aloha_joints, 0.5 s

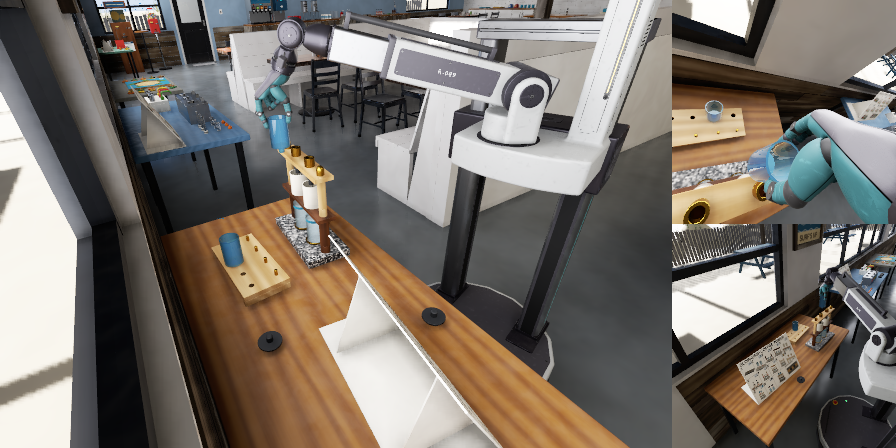R joints 50 104 119 -4 -80 9, 467 -495 395, -11 18 -98, 50 -84 -21, 50, tips 14 13 122, 24 78 123, 7 79 123, -8 29 65, -17 31 57. Torso joints 707. Base. Camera 1076 343 683, -59 -60 -53, -69 72 -4
[0.877, 1.821, 0.119, -0.064, -1.395, 0.153, 0.54, 0.014, 0.013, 0.122, 0.024, 0.078, 0.123, 0.007, 0.079, 0.123, -0.008, 0.029, 0.065, -0.017, 0.031, 0.057, 0.707, 0.000, 0.000, 0.000]

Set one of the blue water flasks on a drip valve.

[0.927, 1.867, 0.088, -0.045, -1.446, 0.100, 0.38, 0.016, 0.032, 0.119, 0.022, 0.067, 0.122, 0.007, 0.069, 0.121, -0.008, 0.029, 0.063, -0.017, 0.030, 0.058, 0.707, 0.000, 0.000, 0.000]
